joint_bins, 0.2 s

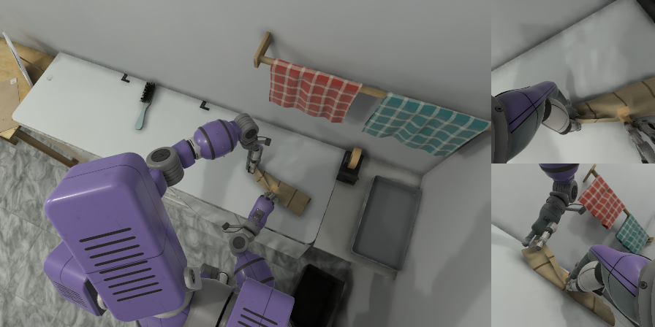R joints 12 15 -48 101 -79 -60 91, 424 -69 828, 69 -14 -71, 69 -14 71, 0, tips 16 42 126, 23 51 126, 4 47 125, -13 47 121. L joints 81 11 -75 50 73 -81 41, 500 27 840, -70 -13 -70, -71 1 70, 0, tips 15 -36 126, 22 -49 125, 4 -49 126, -13 -47 122. Torso joints 484. Base. Camera 144 -190 1965, 30 21 -93, 39 -92 -8

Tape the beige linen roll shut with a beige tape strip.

128 125 134 137 151 129 106 0 128 128 128 128 128 128 128 128 128 128 128 128 128 128 128 128 128 128 128 0 128 128 128 128 128 128 128 128 128 128 128 128 128 128 128 128
